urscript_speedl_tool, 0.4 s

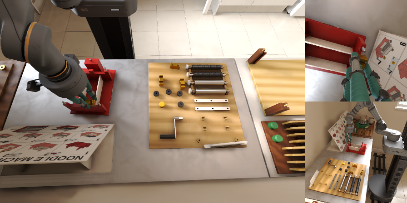R -233 513 209, -1 100 1, 85 1 -52, 30. Base. Camera 632, 2 93 38, 100 -2 0

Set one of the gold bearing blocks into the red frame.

speedl(in_tool([-0.001, 0.002, 0.003, 0.00, -0.02, 0.01]), a=5)
rq_move(215)
set_base([0.000, 0.000, 0.000])
